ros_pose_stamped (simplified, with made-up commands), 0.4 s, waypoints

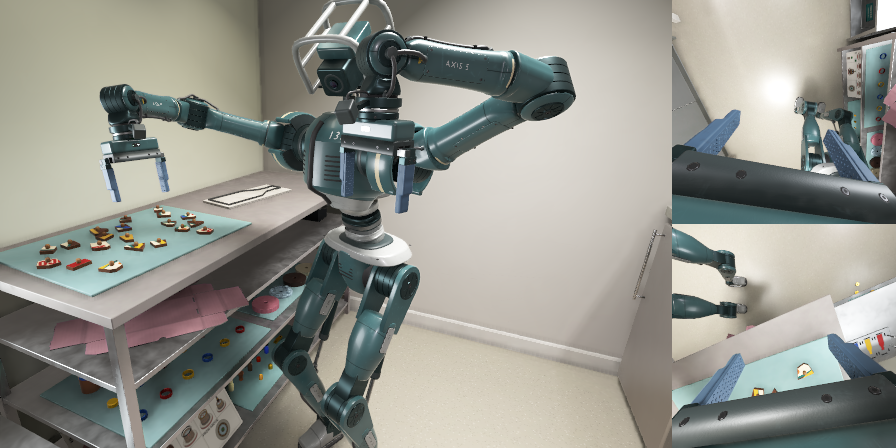R 524 -176 1103, -5 17 -98, 96 27 0, 110. L 318 375 1180, 0 0 -100, 0 -100 0, 110. Base. Camera 756 786 1335, -62 -71 -32, -76 65 3
right_pose: {position: {x: 0.5239, y: -0.1760, z: 1.1031}, orientation: {x: -0.600, y: -0.795, z: -0.054, w: 0.071}}
right_gripper: {position: 0.1100}
left_pose: {position: {x: 0.3180, y: 0.3749, z: 1.1797}, orientation: {x: -1.000, y: -0.001, z: -0.001, w: 0.000}}
left_gripper: {position: 0.1100}
base: {forward: 0.0000, left: 0.0000, turn_left: 0.000}

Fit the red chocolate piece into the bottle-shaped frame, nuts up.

right_pose: {position: {x: 0.5615, y: -0.2366, z: 1.0841}, orientation: {x: -0.763, y: -0.635, z: -0.096, w: 0.078}}
left_pose: {position: {x: 0.3181, y: 0.3751, z: 1.1796}, orientation: {x: -1.000, y: -0.001, z: -0.001, w: 0.000}}
base: {forward: -0.0001, left: 0.0000, turn_left: 0.000}
